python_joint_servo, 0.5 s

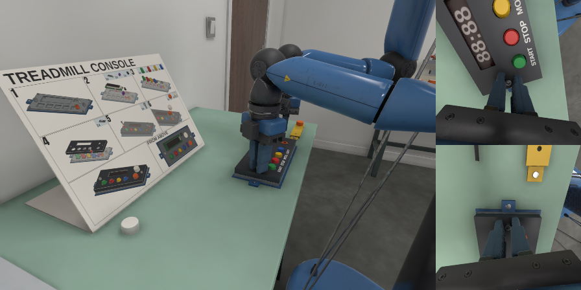R joints -29 -8 109 0 -100 -73, 347 -69 39, 0 0 -100, -98 -20 0, 15. L joints -14 -13 113 0 -100 73, 348 151 39, 0 0 -100, -86 51 0, 15. Torso joints 791. Base. Camera 223 675 328, 37 -83 -41, -91 -41 2
right.servo_j([-0.505, -0.142, 1.897, -0.003, -1.752, -1.270])
right.gripper.move(0.015)
left.servo_j([-0.238, -0.222, 1.969, -0.002, -1.747, 1.273])
left.gripper.move(0.015)
torso.move(0.791)
base.move(0.000, 0.000, 0.000)

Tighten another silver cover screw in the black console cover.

right.servo_j([-0.506, -0.139, 1.896, -0.004, -1.758, -2.371])
left.servo_j([-0.237, -0.219, 1.968, -0.002, -1.752, 2.369])
